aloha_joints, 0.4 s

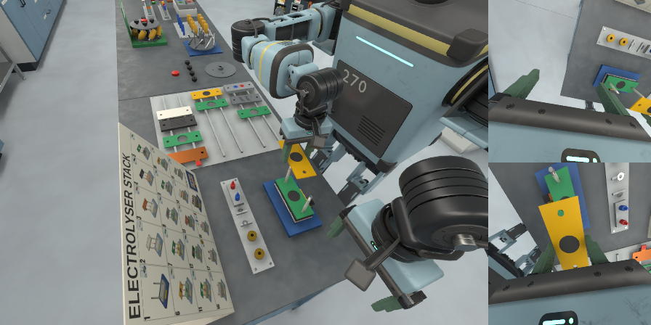R joints 98 6 -85 101 86 -95 18, 366 50 163, 0 1 -100, 97 -24 0, 55. L joints 120 57 -102 99 99 -91 34, 474 336 227, 0 0 -100, -13 -99 0, 110. Torso joints 494. Base. Camera 713 333 619, -35 -54 -76, -88 48 6
[2.100, 0.992, -1.782, 1.726, 1.734, -1.588, 0.587, 1.00, 1.718, 0.111, -1.483, 1.760, 1.501, -1.655, 0.315, 0.50, 0.494, 0.000, 0.000, 0.000]

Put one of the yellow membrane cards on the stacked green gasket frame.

[2.100, 0.992, -1.782, 1.726, 1.734, -1.588, 0.587, 1.00, 1.716, -0.038, -1.493, 1.552, 1.479, -1.641, 0.161, 0.47, 0.494, 0.000, 0.000, 0.000]
